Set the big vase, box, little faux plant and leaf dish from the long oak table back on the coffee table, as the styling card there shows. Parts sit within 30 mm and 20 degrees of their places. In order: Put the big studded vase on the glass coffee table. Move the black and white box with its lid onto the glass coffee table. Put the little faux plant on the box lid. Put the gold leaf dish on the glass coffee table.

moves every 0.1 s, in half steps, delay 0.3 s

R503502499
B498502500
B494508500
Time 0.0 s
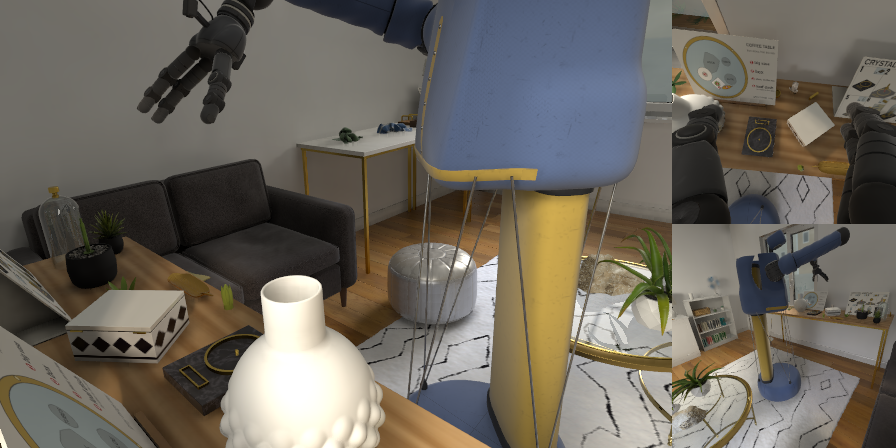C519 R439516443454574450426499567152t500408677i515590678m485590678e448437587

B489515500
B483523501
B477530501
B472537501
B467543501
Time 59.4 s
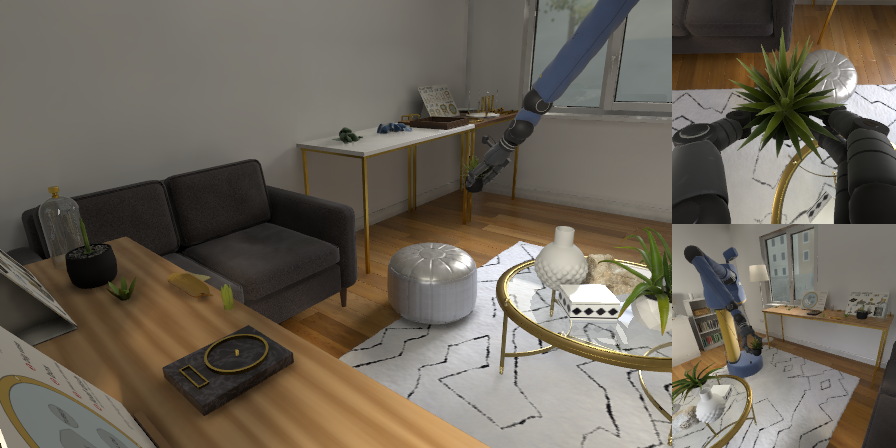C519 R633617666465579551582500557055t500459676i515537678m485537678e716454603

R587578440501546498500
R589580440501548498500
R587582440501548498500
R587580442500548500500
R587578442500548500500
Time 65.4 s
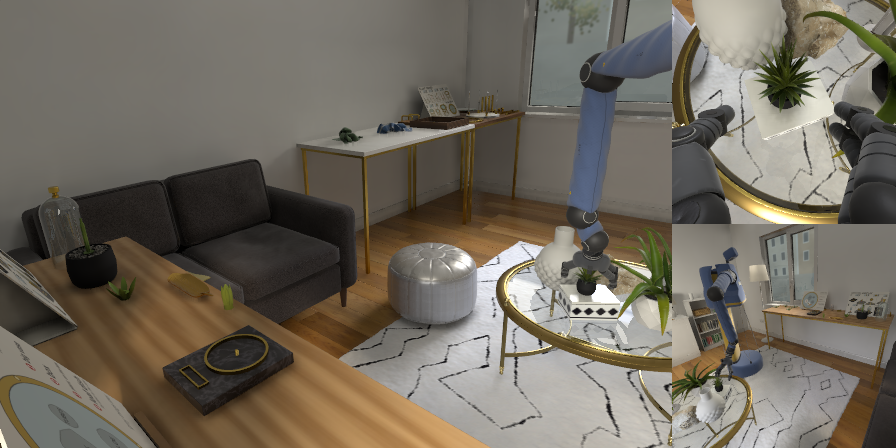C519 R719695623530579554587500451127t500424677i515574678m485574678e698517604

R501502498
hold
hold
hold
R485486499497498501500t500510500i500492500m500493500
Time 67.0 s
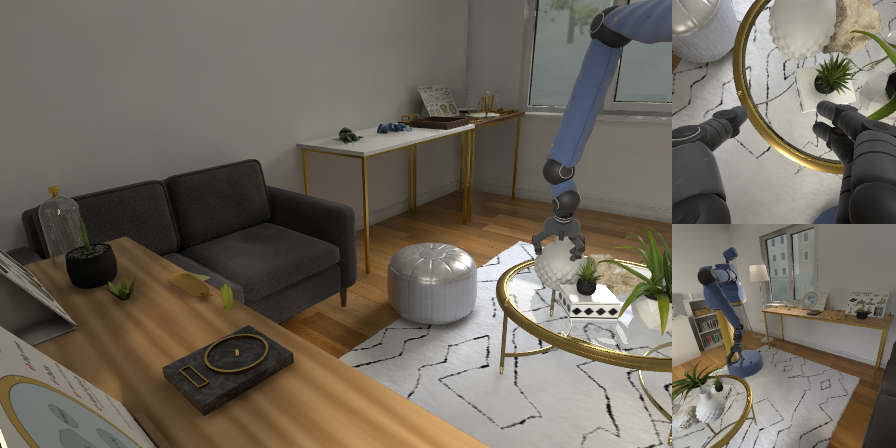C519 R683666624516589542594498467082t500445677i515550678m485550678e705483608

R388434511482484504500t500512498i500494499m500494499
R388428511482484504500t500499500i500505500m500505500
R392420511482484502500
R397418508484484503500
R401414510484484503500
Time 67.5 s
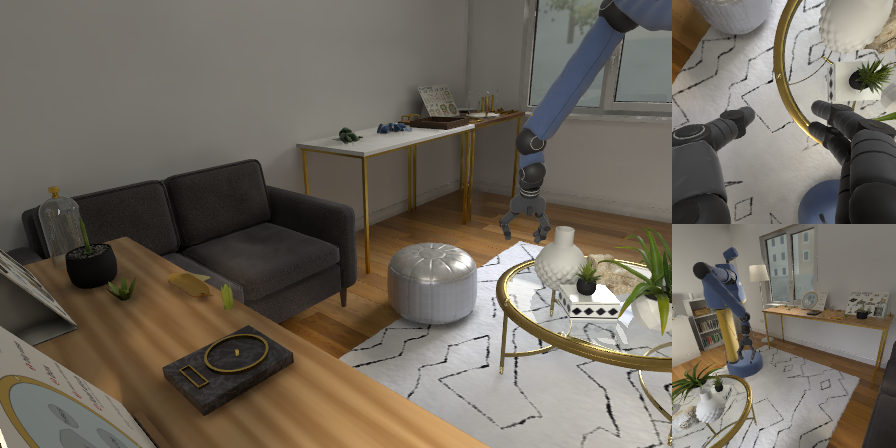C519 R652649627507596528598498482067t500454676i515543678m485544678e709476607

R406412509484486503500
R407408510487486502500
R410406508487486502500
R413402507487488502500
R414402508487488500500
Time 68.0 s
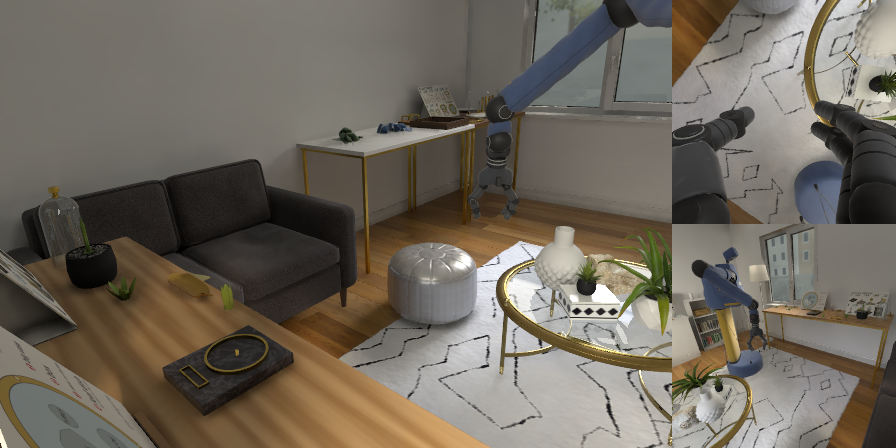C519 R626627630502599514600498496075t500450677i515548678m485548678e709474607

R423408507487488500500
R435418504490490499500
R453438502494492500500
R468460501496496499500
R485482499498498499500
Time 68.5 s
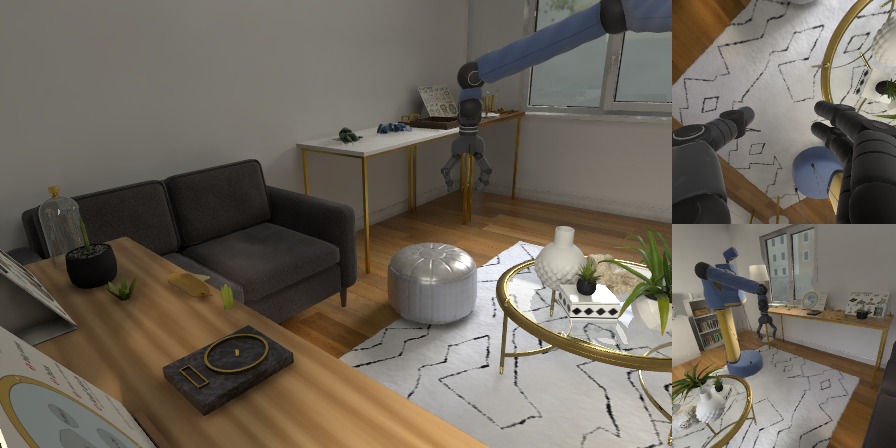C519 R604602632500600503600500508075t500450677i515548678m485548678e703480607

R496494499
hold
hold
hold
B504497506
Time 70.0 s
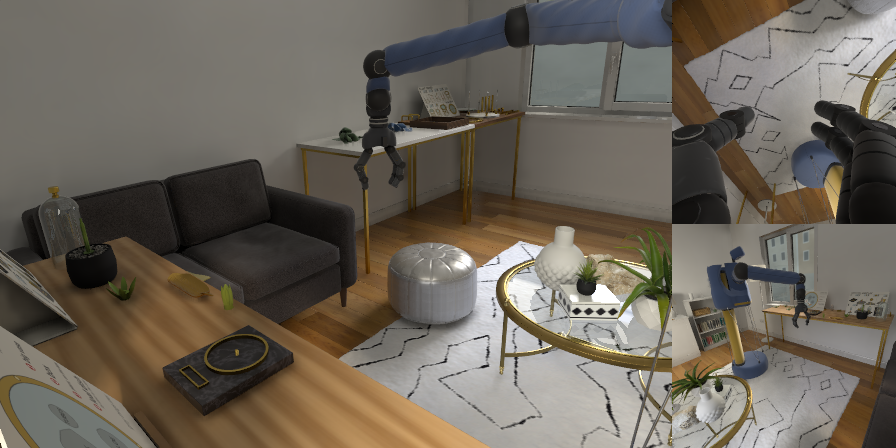C519 R517595605500600500593500537075t500450677i515548678m485548678e622483608

B553466580
B550467576
B547469571
B542472564
B536476555
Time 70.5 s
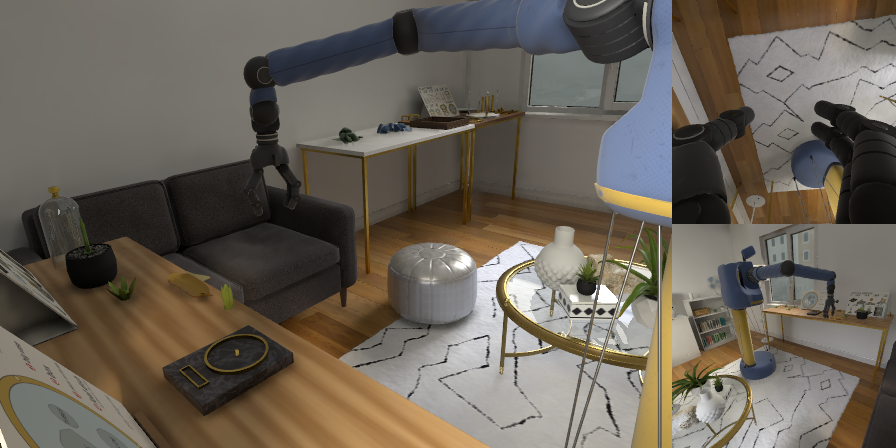C519 R441595553501600500579499562075t500450677i515548678m485548678e541483585

B529481545
B522486533
B513491520
B505496509
hold
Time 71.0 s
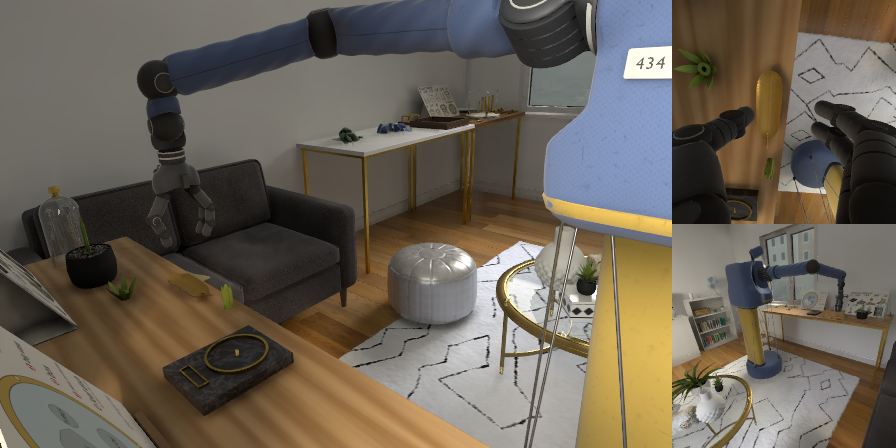C519 R401595508501600501566499575075t500450677i515548678m485548678e494482559

hold
hold
hold
hold
hold
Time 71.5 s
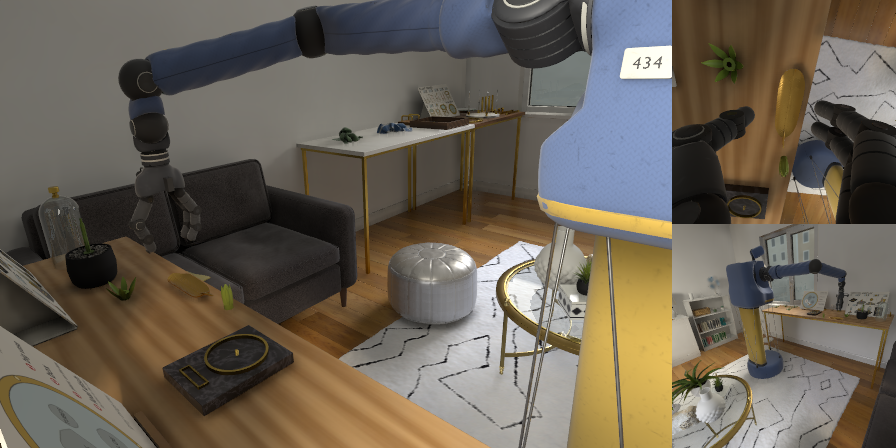C519 R399594505500600500565500576075t500450677i515548678m485548678e490482556

hold
R506512513500506500500t500501500i500499500m500499500
R507532524500512500500t500504500i500497500m500497500
R505562523500512500500t500501500i500500501m500499500
R505582517499508502500t500504500i500497500m500497500
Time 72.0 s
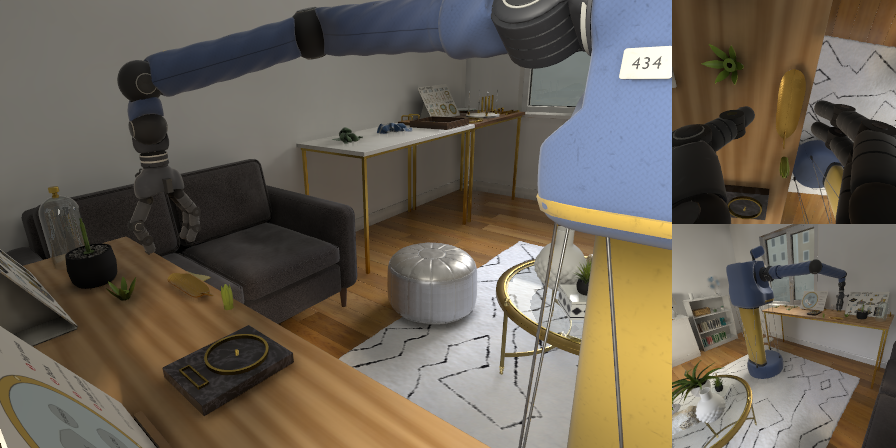C519 R399596505500600500566500575075t500450677i515548678m485548678e491483557

R504586508t500499500i500500501m500500501
R503572503i500499500m500500501
R503552499i500501500m500501500
R504534501
R504526501
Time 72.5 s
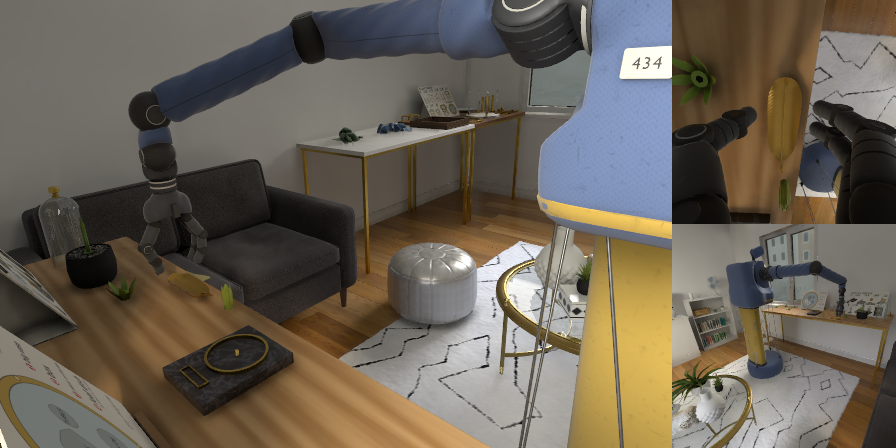C519 R399614509500600500571500571071t500452677i515546678m485547679e489487555

R504524501
R503516499500500500500
hold
hold
hold
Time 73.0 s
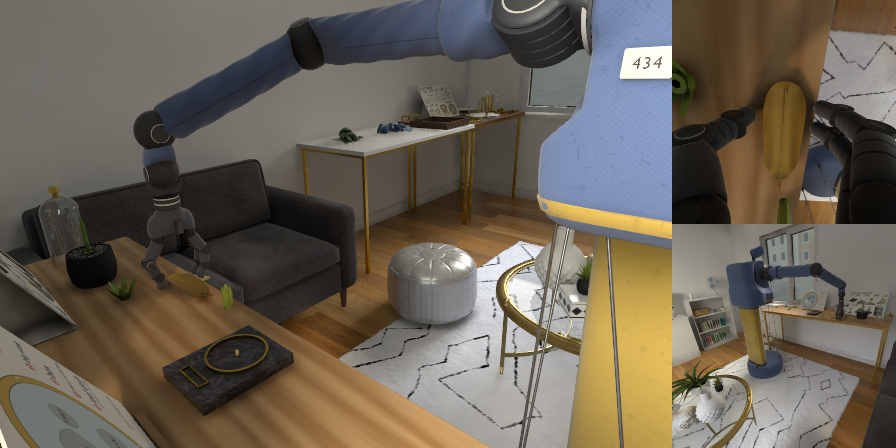C519 R399622509500600500571500571072t500452677i515547678m485547678e488489554

hold
hold
R503498499
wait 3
Rt500508500i500492500m500492500
Rt500512500i500488500m500488500
Rt500512500i500499500m500499500
Rt500512500i500502500m500501500
R501500498t500504499i500496499m500496499
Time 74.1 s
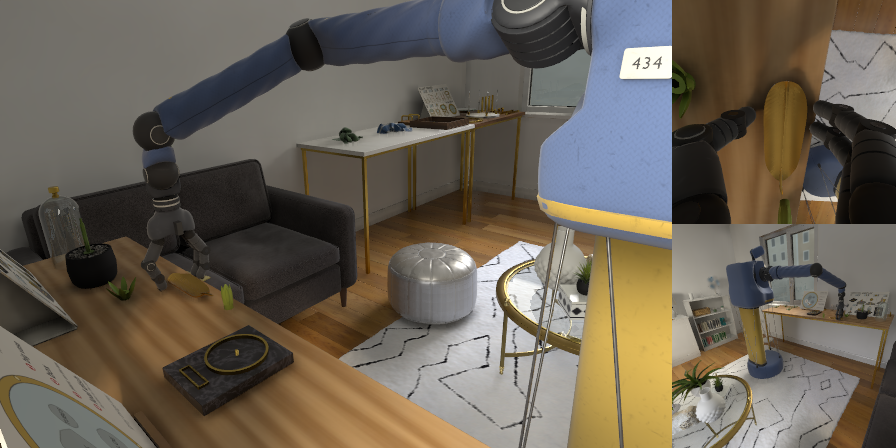C519 R399622509500600500571500571067t500456677i515545678m485545678e488489554

Rt500504499i500491499m500492499
Rt500504498i500489499m500491499
Rt500507498i500493499
R504488499t500509498i500494499m500494499
R503468499t500510498i500494499m500494499
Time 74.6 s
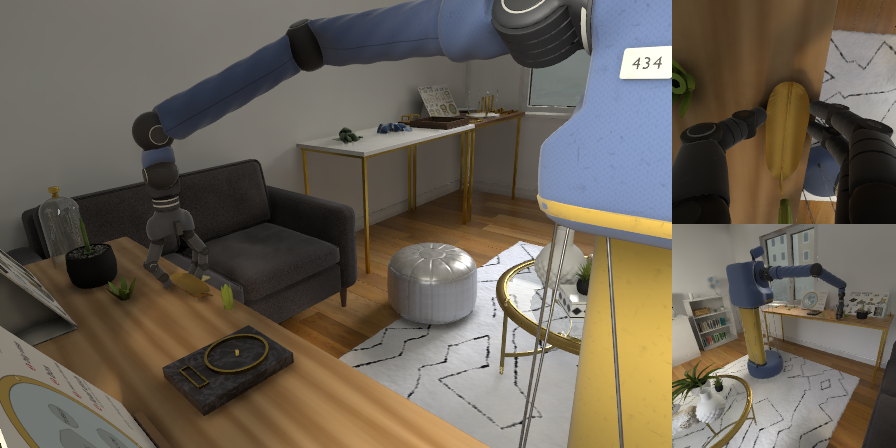C519 R399622509500600500571500571051t500465676i515539678m485540678e488490554

R502442501i500493499m500493499
R502418501t500511497i500492499m500492499
R504414501t500511497i500490498m500492499
R504430501t500511497i500487498m500492499
R503458499t500512497i500485497m500493499
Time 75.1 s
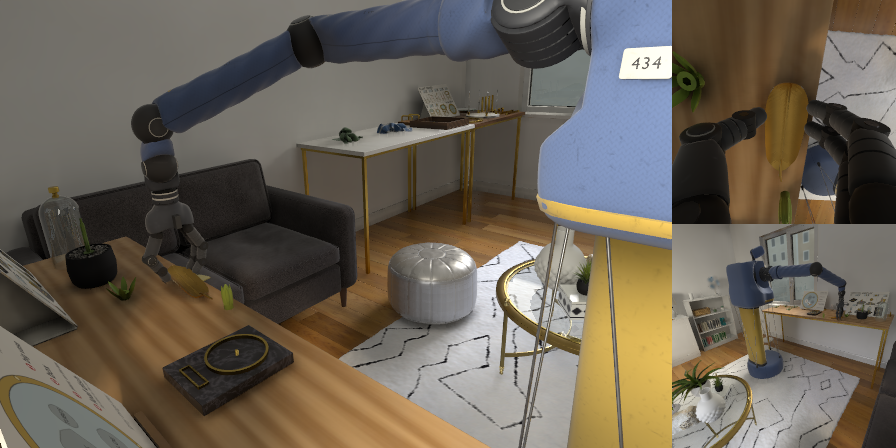C519 R399614509500600500571500571048t500467676i515539678m485537678e490485556

Rt500513497i500484497m500494499
R502496501t500513497i500482497m500495499
Rt500514496i500481496m500496499
Rt500515496i500480496m500496499
Rt500516495i500478495m500497499
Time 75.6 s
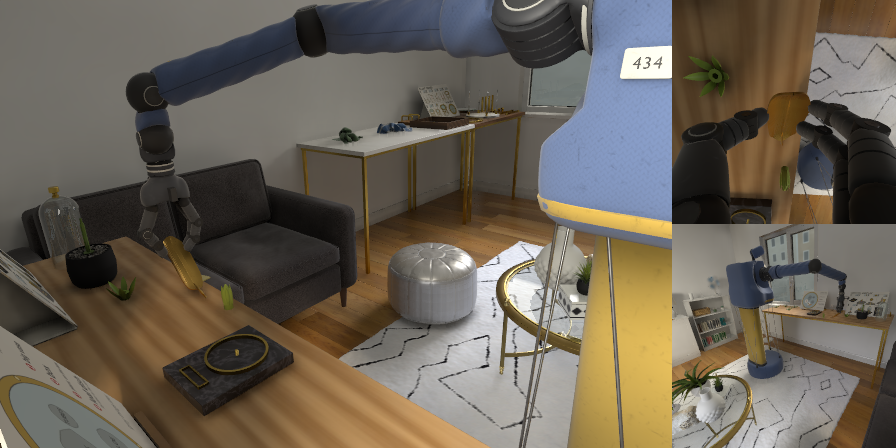C519 R399601509500600500571500571041t500469676i515540679m485526676e491482557

R503500499
R499514497496500494500t500517495i500476495m500497500
R494532498492500487500
R491546497489500483500t500518494i500475494m500497499
R491550497490500481500
R492548497490502481500t500519494i500473494m500498499
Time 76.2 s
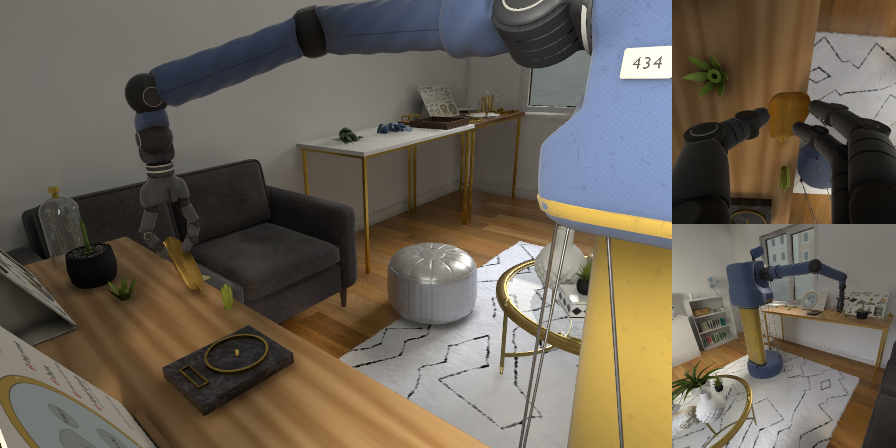C519 R399603509503600498571499571037t500471676i515541679m485521675e489486555

R495546496491502484500t500520493i500472493m500498499
R497538497493500489500t500521493i500471493m500497500
R499528497496500494500t500520493
R501522498t500519493i500471493m500499500
R502518501500500500500t500517494i500473493m500501500
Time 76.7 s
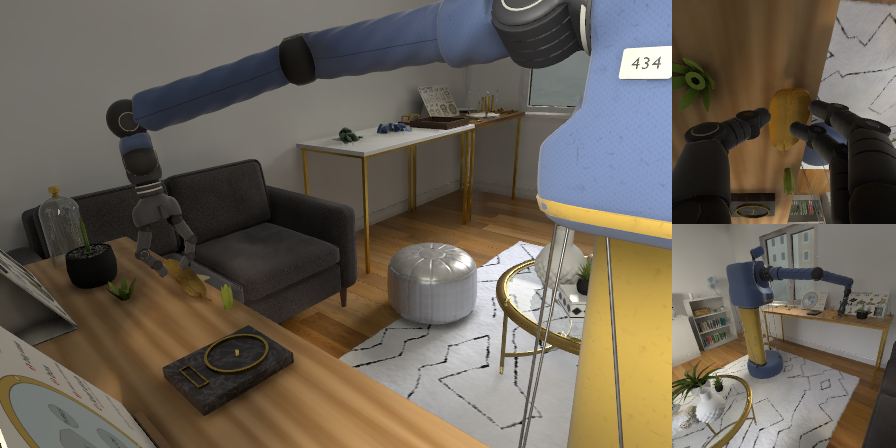C519 R396615508518598488571495570035t500472676i515541679m485518674e481501545

R502512501t500516495i500474494m500502500
R503504499500500500500t500515495m500503501
R503500499t500512496i500475494m500504501
Rt500507498i500480496m500508502
Rt500503500i500486498m500506502
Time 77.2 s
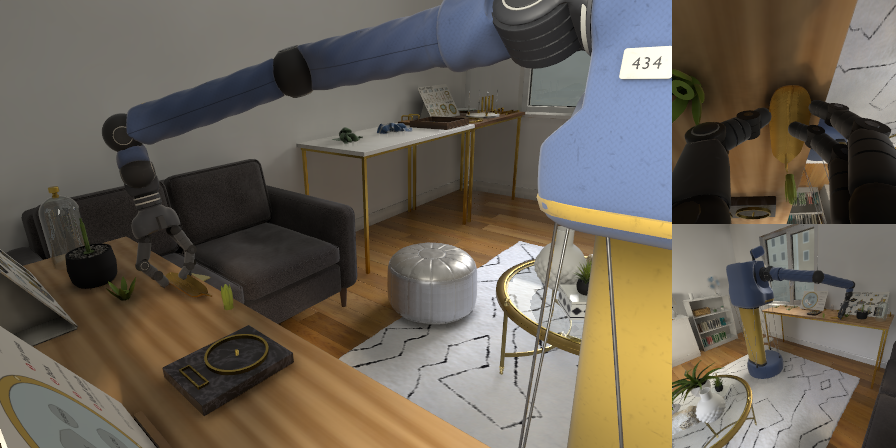C519 R396620507521597487571494571035t500472676i515541679m485517674e480505542

Rt500502500i500495500m500499500
R504496501t500501499i500502500
R504494501t500500499i500503500m500497499
Rt500498499i500504499m500501499
R504496499t500496500i500504500m500503500e493502491
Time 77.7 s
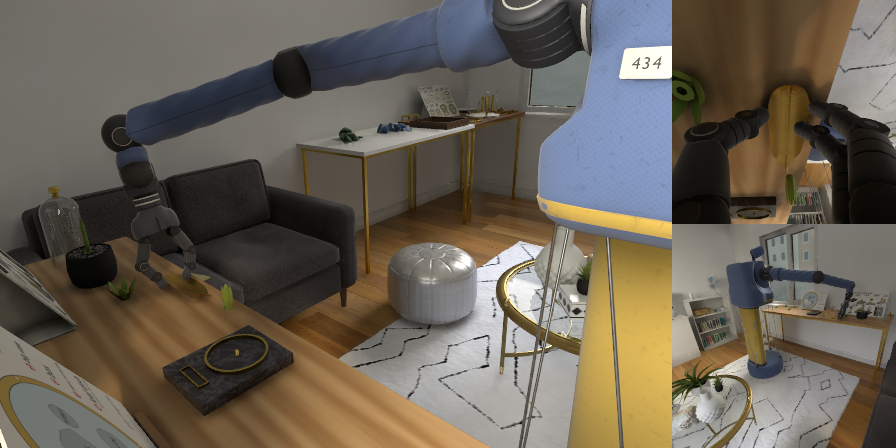C519 R396620507521597487571494571040t500469677i515541680m485523676e480505542

R504496499t500486500i500510499m500519502e493502491
R503494499t500486500m500521502e489504488
Ri500503499m500518502
R504496499t500495500i500497499m500510501
Rt500498501i500494500m500505501
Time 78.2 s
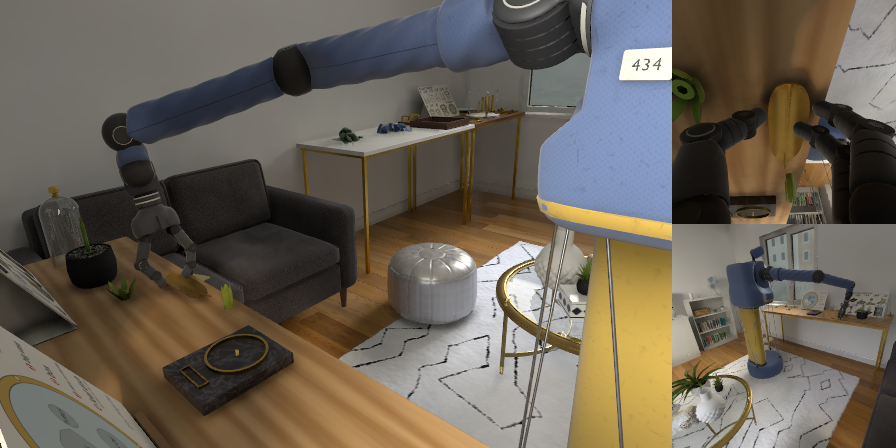C519 R396619507521597487571494571056t500461676i515549679m485531676e480503543

R506496500504500506500
R510496497507498511500i500497500
R515494495509498516500
R515494495509500516500
R517496495509500516500
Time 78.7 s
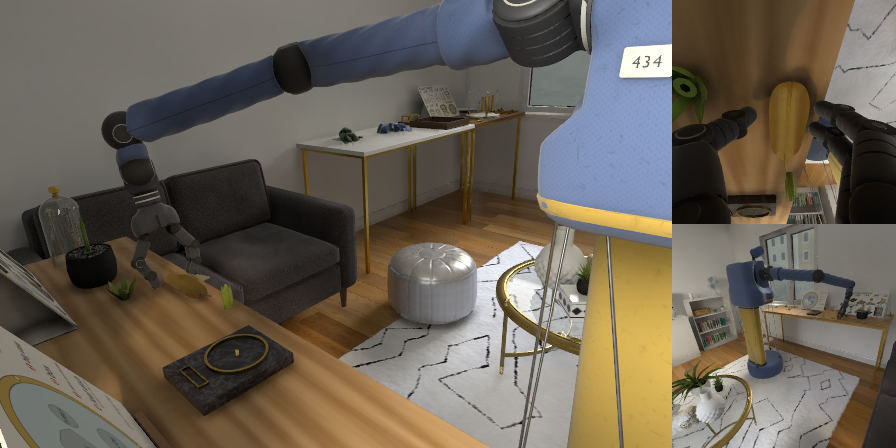C519 R396619507519598489571494571070t500453677i515547678m485545678e481500545

R515498495509498516500
R513498494509498516500
R511496493506500513500
R510498497504500508500
hold
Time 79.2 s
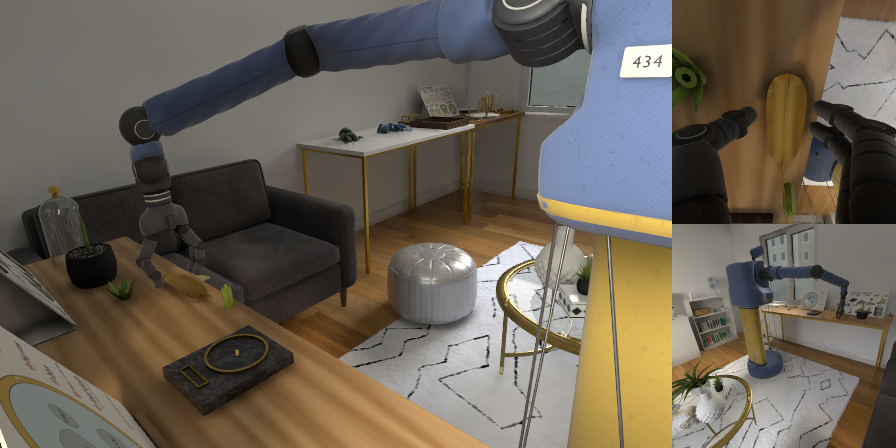C519 R399618506505600498570498571069t500453677i515546678m485545678e487491552

hold
hold
R503506499
R504514499499500502500
R504518499
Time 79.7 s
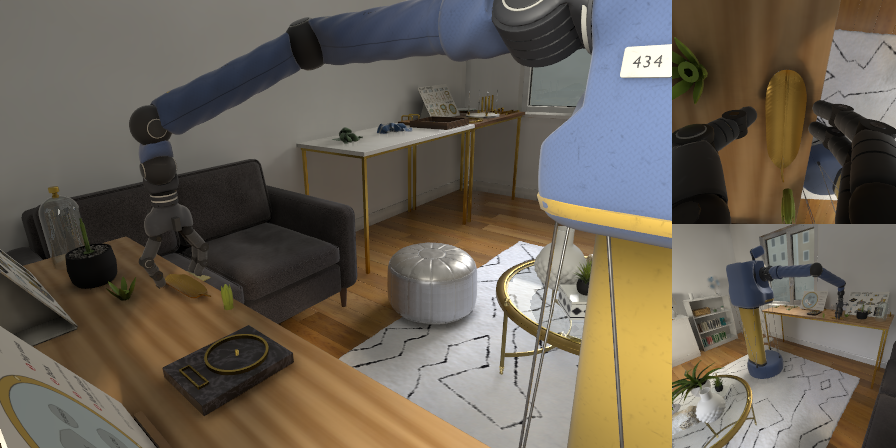C519 R400618506500600500570499571069t500453677i515546678m485545678e488489554

R504516499
R503510499
hold
Rm500501500
hold
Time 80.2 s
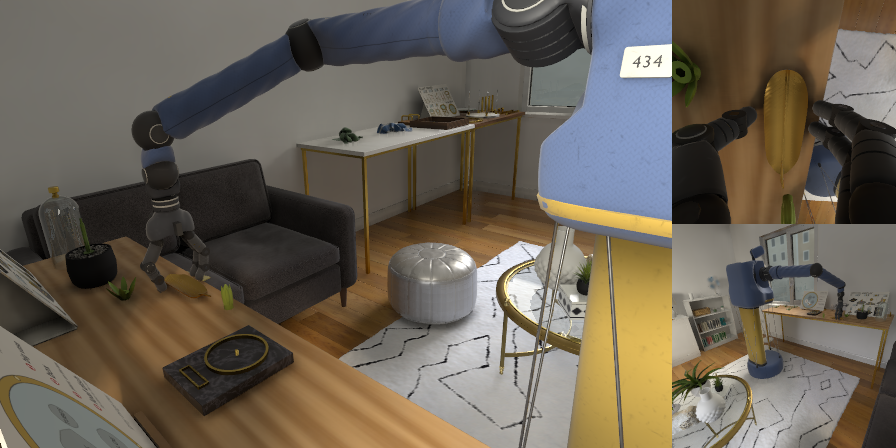C519 R400622505500600500570500571069t500453677i515546678m485545678e487490553

Rt500504500i500496500m500496500
Rt500512500i500488500m500488500
Rt500512500
Rt500513500i500488500m500488500
Rt500501499i500499500m500499500
Rt500512496i500492498m500492498
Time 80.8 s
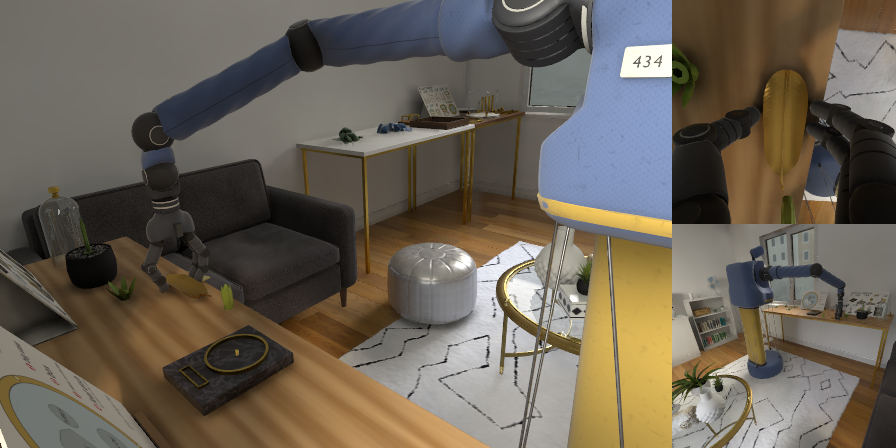C519 R400622506500600500570500571053t500462677i515538678m485538678e487490553

Rt500523492i500483495m500483495
Rt500531488i500476493m500476493
R503498499t500530490
R503480499t500530490m500476494
R503456499
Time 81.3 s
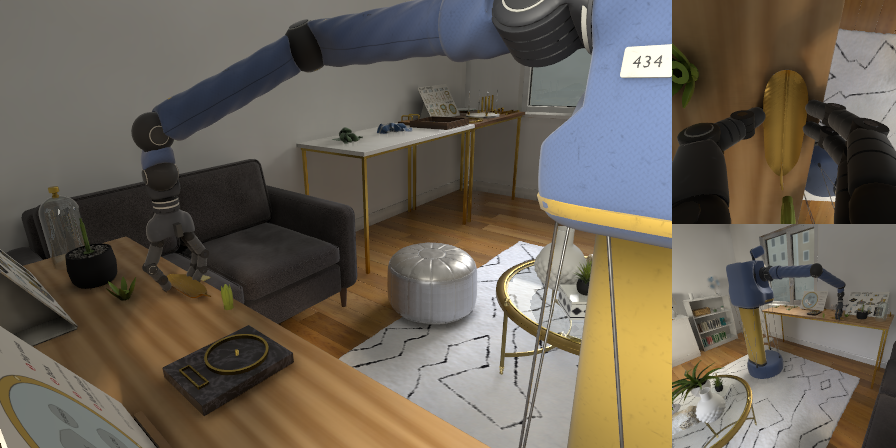C519 R400622506500600500570500571049t500465676i515536678m485537677e487490553

R502426501
R502410501
R500420500
R502444501
R503472499
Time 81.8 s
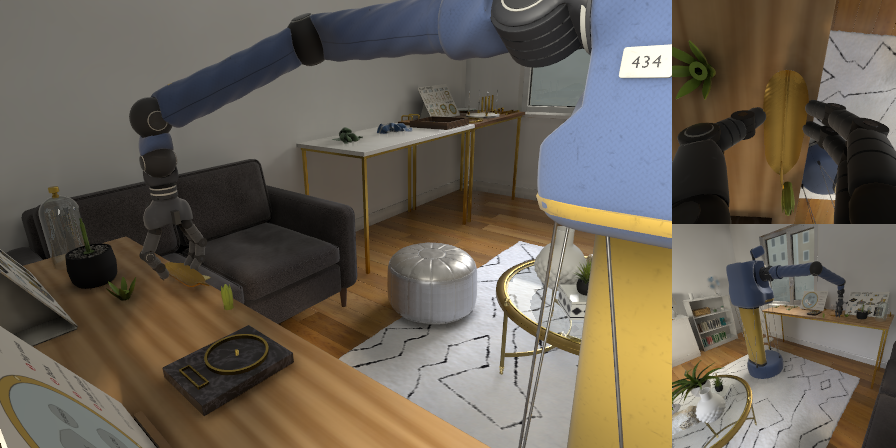C519 R400609506499600500570500571049t500465676i515536678m485537678e490484556

hold
hold
hold
hold
B499501498
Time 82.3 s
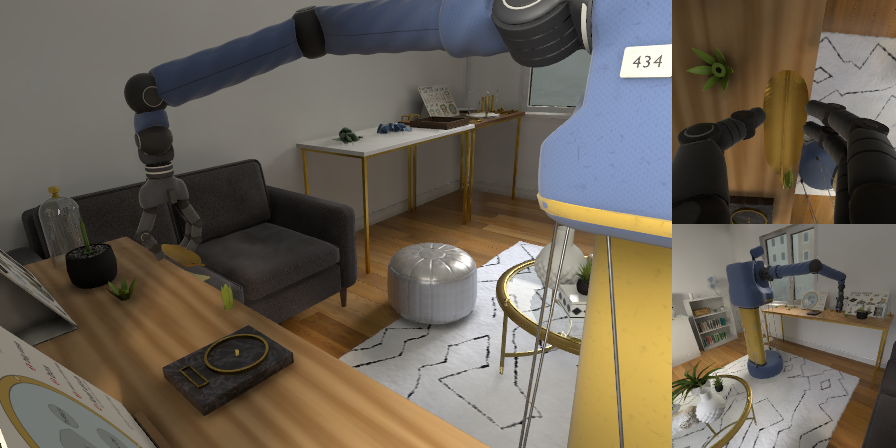C519 R400601506500600500570500571049t500465676i515536678m485537678e491482557

B493505490
B485512477
R508494503 B477518465
B470524453
B463530443
B458535434
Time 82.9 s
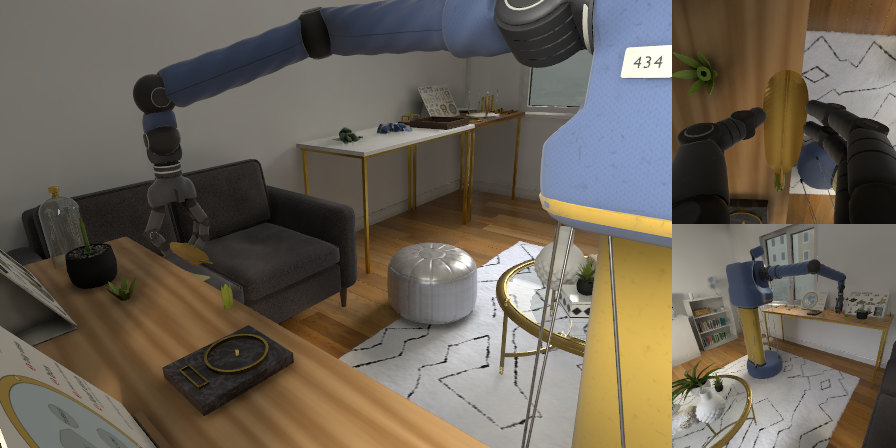C519 R408602517500600501573499568049t500465676i515536678m485537678e506482567

B454539428
B451542422
B450543419
B449544418
B450543419
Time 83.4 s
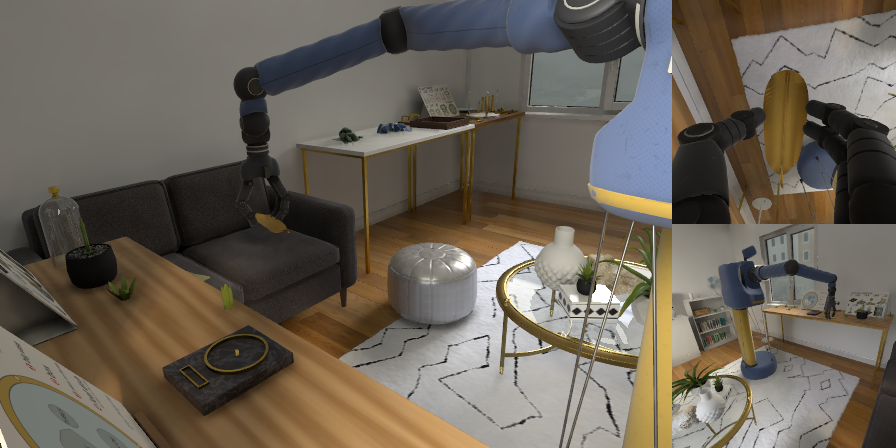C519 R461601568500600500587500550049t500465676i515536678m485537678e571482596

B452541423
B455538428
B459533436
B465529445
B472523456
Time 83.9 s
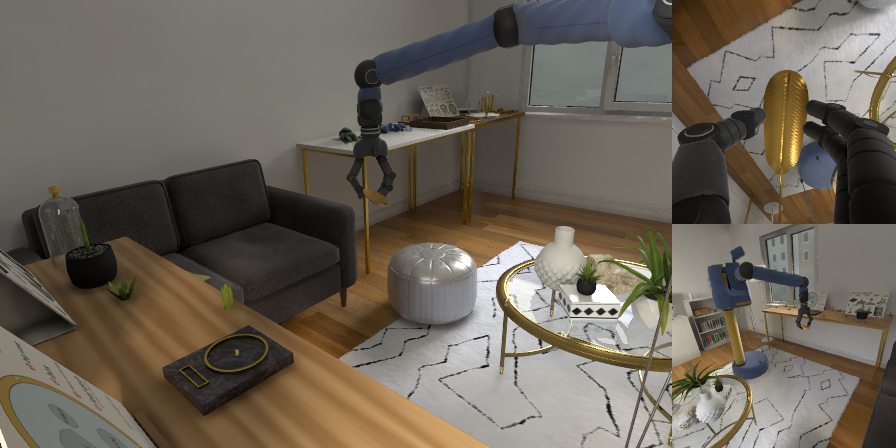C519 R541601614500600500597500524049t500465676i515536678m485537678e652482610

B479517467
B487510480
hold
hold
hold
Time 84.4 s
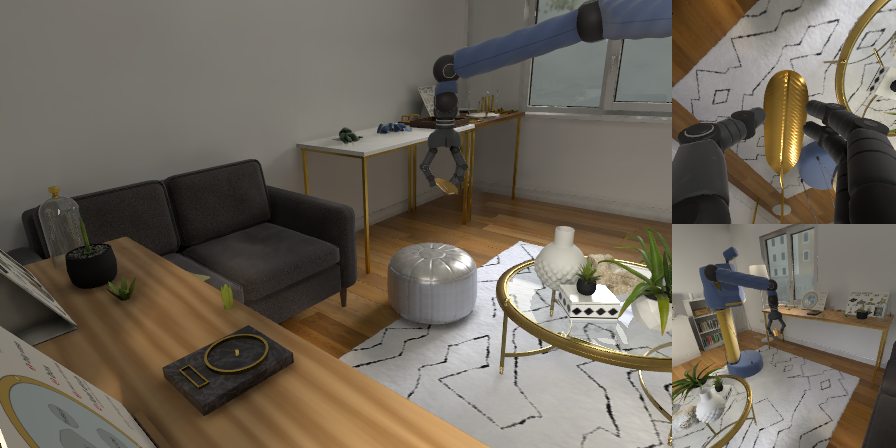C519 R593601630499600500600501507049t500465676i515536678m485537678e695482608

hold
hold
hold
hold
hold
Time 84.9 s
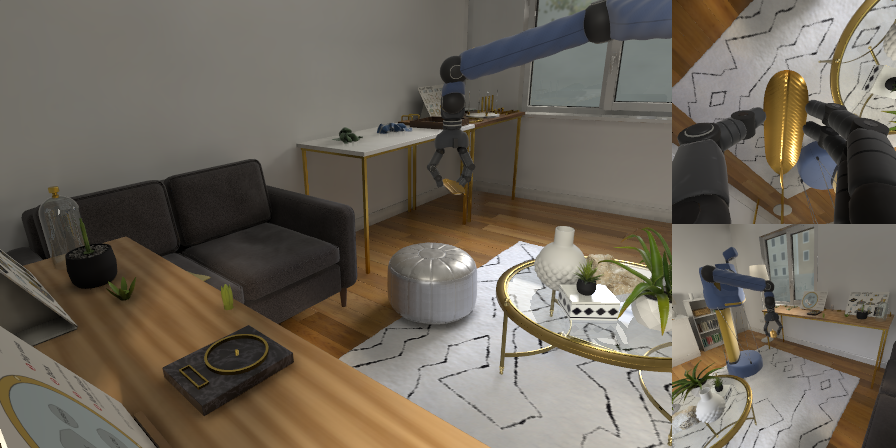C519 R594602631500600500600500507049t500465676i515536678m485537678e696482608

R515512493500494500500
R534524487500488500500
R558542480500480500500
R574554475500472500500
R589570470500466500500
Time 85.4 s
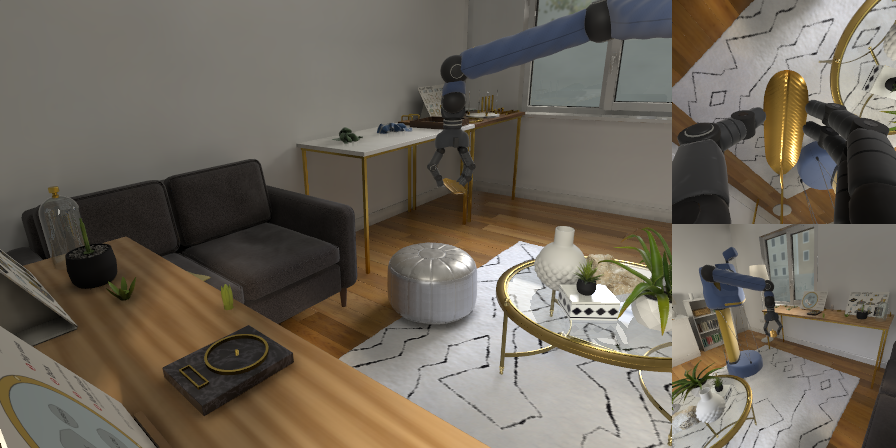C519 R596603630500600500600500510049t500465676i515536678m485537678e698480608

R596578468500462500500
R599582467499462502500
R599582467499462502500
R601580468500462500500
R601580466498460499500t500529491i500476493m500475493
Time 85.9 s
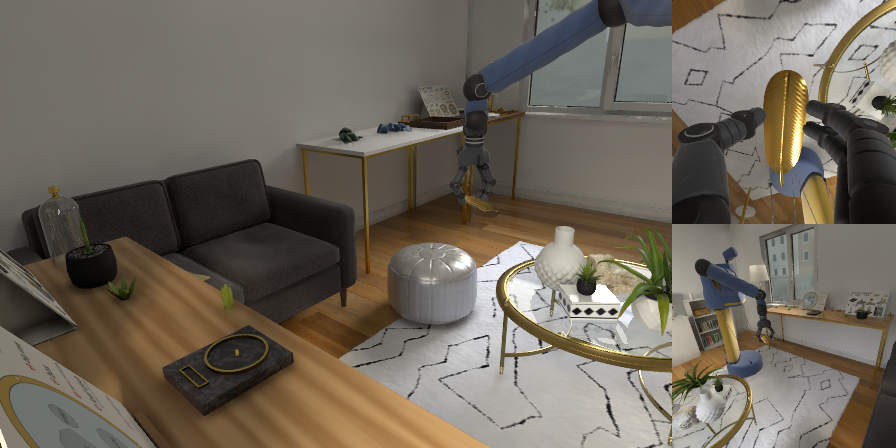C519 R616620623501600501593499537049t500465676i515536678m485537678e705470607

R601580466498462499500e506500500
R599580465500462500500
R597580466499462502500
R599580465500462500500
R599580467500462500500
